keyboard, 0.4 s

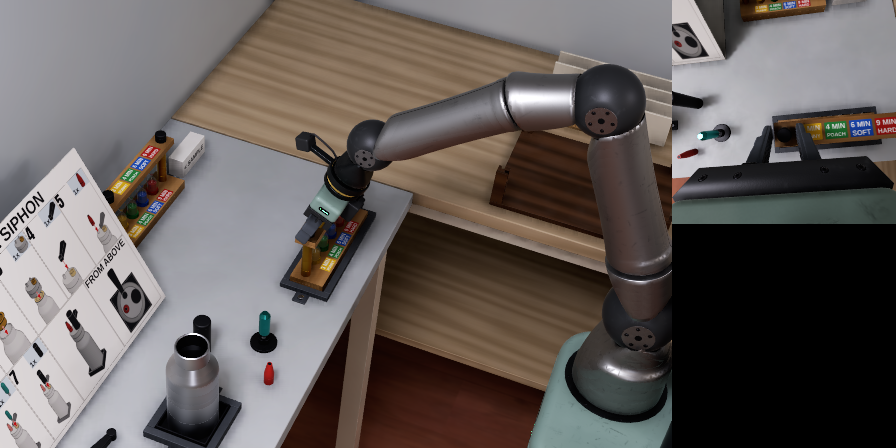R 48 1230 1363, -38 91 15, 38 1 92, 33. Camera 1354, 5 67 74, 100 -8 0

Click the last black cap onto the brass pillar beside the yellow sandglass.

> d1 r5 z17
